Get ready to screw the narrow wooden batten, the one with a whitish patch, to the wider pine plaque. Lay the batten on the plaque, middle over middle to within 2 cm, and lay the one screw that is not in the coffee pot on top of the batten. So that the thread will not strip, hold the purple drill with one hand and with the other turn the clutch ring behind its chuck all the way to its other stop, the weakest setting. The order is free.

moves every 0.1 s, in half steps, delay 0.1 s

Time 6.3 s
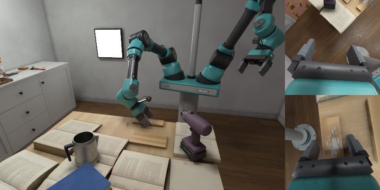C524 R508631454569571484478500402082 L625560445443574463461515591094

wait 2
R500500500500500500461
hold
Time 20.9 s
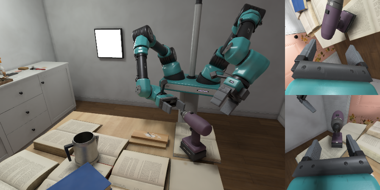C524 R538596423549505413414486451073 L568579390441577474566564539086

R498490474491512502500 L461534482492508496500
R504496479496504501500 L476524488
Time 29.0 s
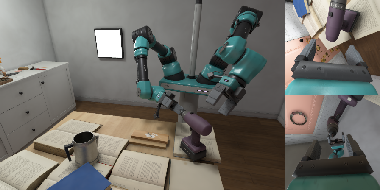C524 R536594423541500409571562532073 L567575389442577473570564532086

R496500511 L507490502
hold
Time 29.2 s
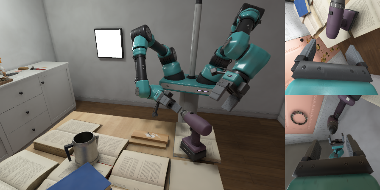C524 R535595427541500409571562532073 L569572390442577473570564532086

hold
hold
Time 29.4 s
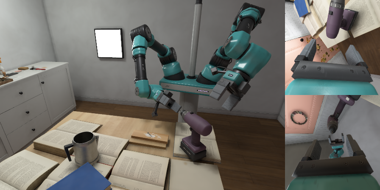C524 R535594427541500409571562532073 L569572390442577474570564532086

hold
hold
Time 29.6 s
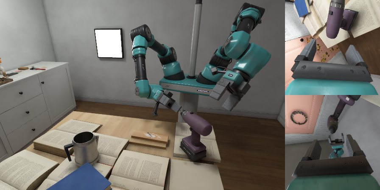C524 R535595427541500409571562532073 L569572390442577474570564532086

hold
hold
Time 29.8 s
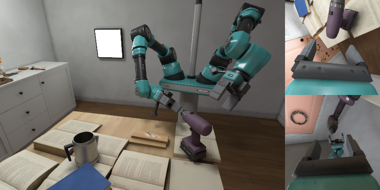C524 R535595427541500409571562532073 L569572390442577474570564532086

hold
hold
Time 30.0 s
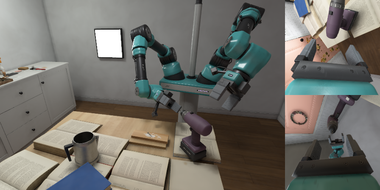C524 R535595427541500409571562532073 L569572390442577474570564532086

done
